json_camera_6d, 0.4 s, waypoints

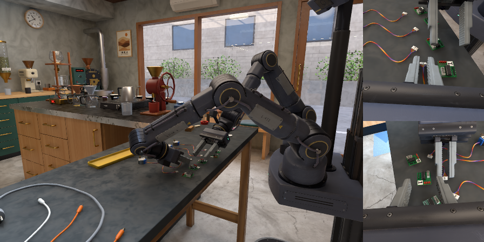R 76 128 862, -60 64 -48, -71 -14 69, 46. L 14 150 870, 66 37 65, 64 16 -75, 14. Camera 349, 0 -98 -21
{"right": {"position": [0.076, 0.128, 0.862], "rotation": [-0.373, -0.753, -0.542, -0.710, -0.145, 0.689], "gripper": 0.046}, "left": {"position": [0.014, 0.150, 0.870], "rotation": [0.382, -0.915, 0.134, 0.643, 0.159, -0.749], "gripper": 0.014}}

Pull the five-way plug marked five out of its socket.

{"right": {"position": [0.076, 0.128, 0.862], "rotation": [-0.373, -0.752, -0.543, -0.711, -0.145, 0.689], "gripper": 0.046}, "left": {"position": [0.014, 0.152, 0.871], "rotation": [0.377, -0.916, 0.137, 0.650, 0.157, -0.744], "gripper": 0.008}}
